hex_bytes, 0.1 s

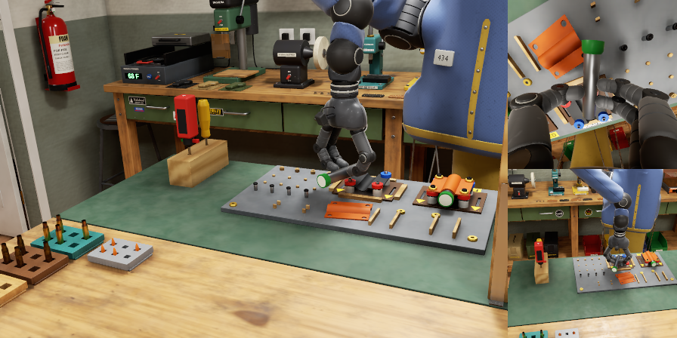R 180 445 1184, 0 100 -1, -60 0 80, 17, tips 0 -23 159, 15 16 160, -15 16 160. Camera 515, -2 34 94, 100 6 0

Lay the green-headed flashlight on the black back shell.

72D7AE8138047F9698FC6800800800800800800800800800
